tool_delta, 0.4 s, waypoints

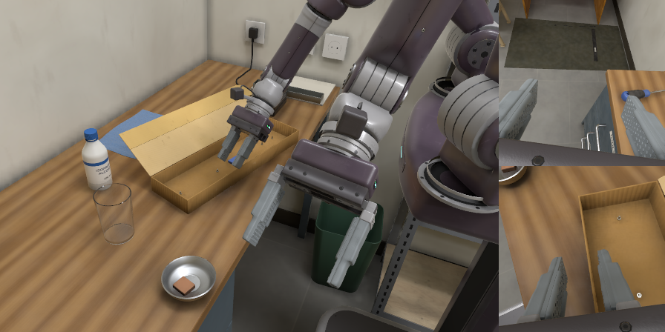R -15 525 785, -45 71 -54, -77 0 63, 36. L 66 323 303, -43 61 -66, -84 0 55, 93. Camera 615, 3 57 82, 100 -6 0

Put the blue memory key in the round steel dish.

R413567407500499501500 L500500499
